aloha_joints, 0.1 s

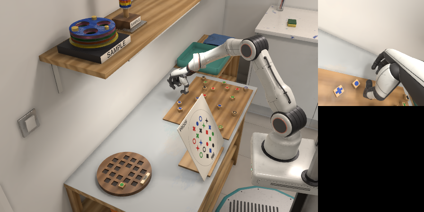R joints 42 38 89 18 19 -35, 629 -457 848, 0 0 -100, 85 -53 0, 27, tips 23 33 154, 24 100 157, 9 62 105, -14 57 94, -30 55 85. Torso joints 485. Base. Camera 368 1173 1971, 18 -78 -60, -98 -22 -2
[0.739, 0.668, 1.559, 0.306, 0.340, -0.605, 0.20, 0.023, 0.033, 0.154, 0.024, 0.100, 0.157, 0.009, 0.062, 0.105, -0.014, 0.057, 0.094, -0.030, 0.055, 0.085, 0.485, 0.000, 0.000, 0.000]

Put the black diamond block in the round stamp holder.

[0.831, 0.726, 1.467, 0.348, 0.397, -0.724, 0.20, 0.023, 0.033, 0.154, 0.024, 0.100, 0.156, 0.009, 0.062, 0.105, -0.014, 0.057, 0.093, -0.030, 0.056, 0.084, 0.485, 0.000, 0.000, 0.000]
